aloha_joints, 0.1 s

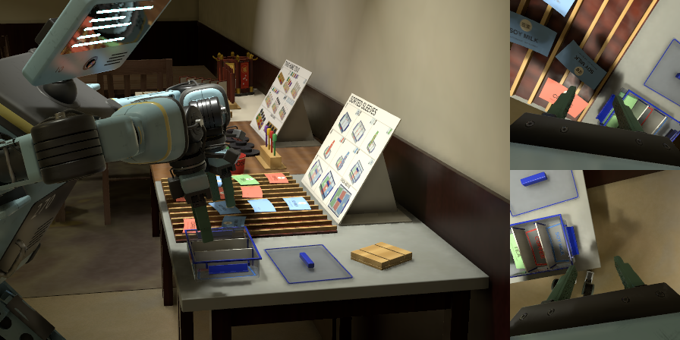R joints 145 39 -101 118 96 -80 57, 476 -136 137, 19 5 -98, 36 -93 2, 68. L joints 127 53 -87 129 86 -94 114, 441 221 94, 17 5 -98, 61 -79 6, 68. Torso joints 307. Base. Camera 807 -1562 625, -15 96 -25, 99 16 0
[2.219, 0.928, -1.510, 2.251, 1.495, -1.642, 1.981, 0.62, 2.537, 0.684, -1.757, 2.066, 1.681, -1.391, 0.996, 0.62, 0.307, 0.000, 0.000, 0.000]

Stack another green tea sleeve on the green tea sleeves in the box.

[2.201, 1.144, -1.482, 2.342, 1.525, -1.656, 2.033, 0.62, 2.536, 0.683, -1.758, 2.066, 1.680, -1.392, 0.997, 0.62, 0.307, 0.000, 0.000, 0.000]
